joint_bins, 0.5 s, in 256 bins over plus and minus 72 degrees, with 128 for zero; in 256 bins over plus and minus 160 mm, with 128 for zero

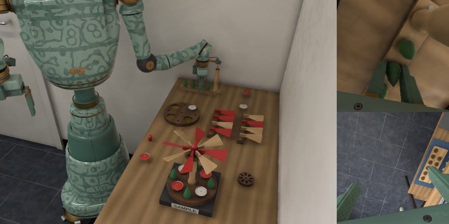R joints 100 38 -104 99 -114 96 -149, 469 -179 1100, 0 0 -100, 0 100 0, 110. L joints 9 5 101 95 131 122 -68, 14 580 828, 1 0 -100, 97 -25 1, 22. Torso joints 449. Base. Camera 1282 119 1631, -79 18 -59, 22 97 0

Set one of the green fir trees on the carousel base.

128 128 128 128 128 128 128 255 166 143 162 128 99 107 99 27 128 128 128 128
